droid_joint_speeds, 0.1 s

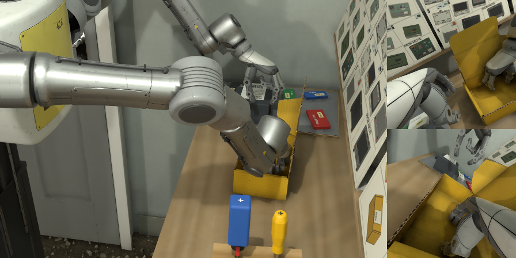R joints 91 2 -133 63 31 8 82, 609 232 20, -1 -1 -100, 23 97 -1, 55, tips 13 15 134, 25 89 136, 7 84 136, -11 44 71. L joints 37 94 -71 120 27 -23 81, 564 431 151, 8 -21 -98, -99 5 -9, 42, tips 14 -21 134, 26 -80 136, 7 -80 135, -11 -44 71. Torso joints 826. Base. Camera 613 -914 880, -16 83 -53, 98 18 -1

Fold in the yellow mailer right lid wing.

[0.24, 0.41, 0.37, 0.79, -0.15, -0.59, 0.14, 0.35, 0.011, 0.046, -0.001, 0.000, -0.039, 0.003, -0.006, 0.015, 0.004, 0.000, 0.000, 0.000, 0.06, 0.03, -0.08, 0.09, 0.05, -0.05, -0.11, 0.66, 0.015, -0.123, -0.020, 0.000, 0.072, -0.010, 0.000, 0.071, -0.020, 0.000, 0.000, 0.000, 0.002, 0.004, -0.001, 0.00]
